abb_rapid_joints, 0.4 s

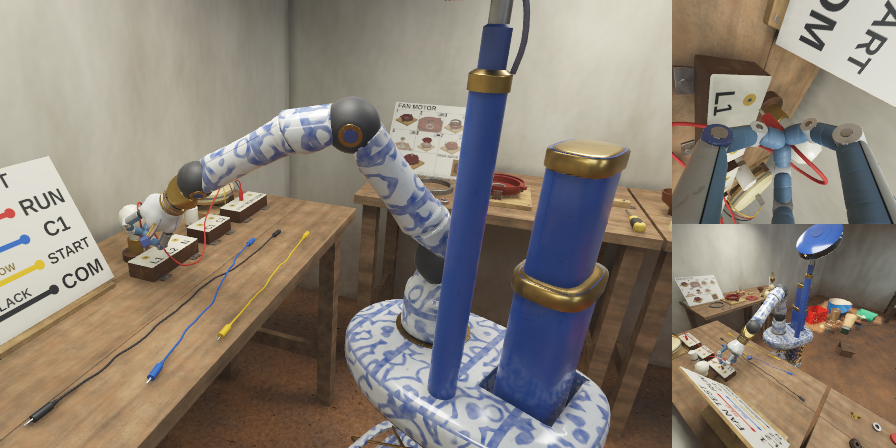R joints -61 31 -25 92 -35 19 60, 606 382 101, 74 18 -64, 62 16 77, 1, tips 0 -7 130, 8 3 133, -9 3 133. Torso joints 358. Base. Camera -370 763 542, 64 -66 -39, -71 -70 3
MoveAbsJ [-61.3,31.0,-25.2,91.5,-35.0,18.5,59.7], vmax, fine, tool0;
g_MoveTo 1.0;
Set_thumb [0.0,-7.1,130.2];
Set_index [8.2,2.8,133.4];
Set_middle [-9.1,3.2,133.2];
Set_torso [358.1];
Set_base [0.0,0.0,0.0];

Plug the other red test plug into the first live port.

MoveAbsJ [-60.4,31.2,-22.8,91.0,-33.5,21.1,58.0], vmax, fine, tool0;
g_MoveTo 0.0;
Set_thumb [0.0,-0.6,126.2];
Set_index [-7.9,-4.5,120.2];
Set_middle [5.8,-3.0,121.1];
Set_base [0.1,0.0,0.0];
